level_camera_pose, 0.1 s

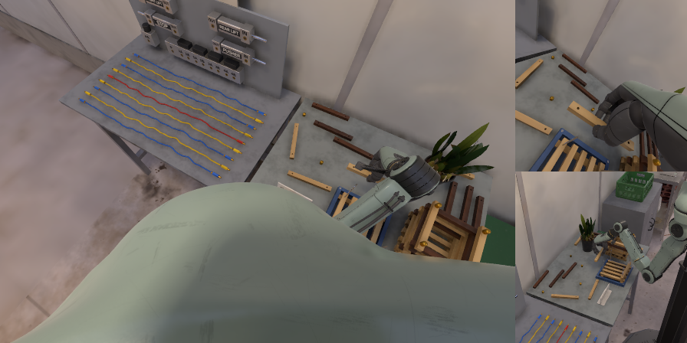R 364 687 323, -2 100 -2, 48 3 88, 13, tips 20 44 148, 28 76 148, 5 76 147, -14 48 80. Base. Camera 878, 0 90 44, 100 0 0
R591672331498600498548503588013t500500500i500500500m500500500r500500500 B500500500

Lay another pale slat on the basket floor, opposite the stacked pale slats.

R593667322497600496550505587000t501515495i500492497m500493497r501500500
